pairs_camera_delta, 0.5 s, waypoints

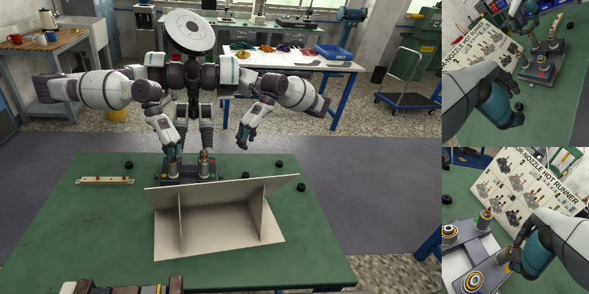R -184 42 913, -6 81 58, 56 51 -65, 0, tips 24 43 133, 27 71 136, 9 55 85. L 110 -24 1026, -6 81 58, 58 -44 68, 44, tips 21 -25 153, 34 -90 155, 9 -90 154. Base. Camera 717, 6 -81 -58

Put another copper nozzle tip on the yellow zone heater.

R: position x=+0 y=-3 z=-3 rotation rx=-0.1 ry=+0.8 rz=+0.5 grip=+4 thumb thumb_x=+0 thumb_y=-4 thumb_z=+0 index index_x=+0 index_y=+5 index_z=+0 middle middle_x=+0 middle_y=+0 middle_z=+0 | L: position x=+0 y=+0 z=+0 rotation rx=+0.1 ry=-0.1 rz=-0.1 grip=+1 thumb thumb_x=+0 thumb_y=+0 thumb_z=+0 index index_x=+0 index_y=+0 index_z=+0 middle middle_x=+0 middle_y=+0 middle_z=+0 | base forward=+0 left=+0 turn_left=+0.0
